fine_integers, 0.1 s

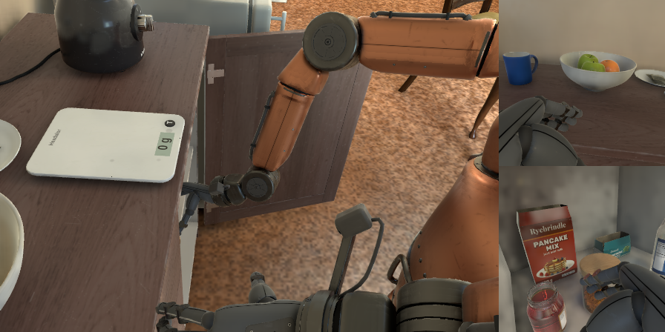R 597 -303 145, 67 42 -61, 53 -85 0, 80, tips 13 -7 104, 18 86 105, 3 85 105, -11 86 102. L 526 81 461, 28 -74 -62, -94 -34 -2, 81, tips 13 10 103, 18 -89 104, 3 -89 105, -11 -90 102. Camera 545 310 845, -13 -73 -67, -99 11 7
59697,-30327,14534,-25122,-7234,-12417,7987,1255,-697,10404,1764,8554,10544,309,8547,10495,-1063,8600,10218,52638,8067,46064,20067,-14148,9936,8060,1260,1026,10333,1775,-8897,10428,334,-8946,10526,-1057,-9014,10208

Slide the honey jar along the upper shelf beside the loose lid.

59728,-30319,12949,-25123,-7236,-12410,7980,1261,-644,10428,1755,8526,10557,315,8490,10520,-1055,8554,10201,52615,8031,44468,20068,-14144,9932,8060,1259,1026,10333,1775,-8897,10428,334,-8946,10527,-1057,-9014,10208
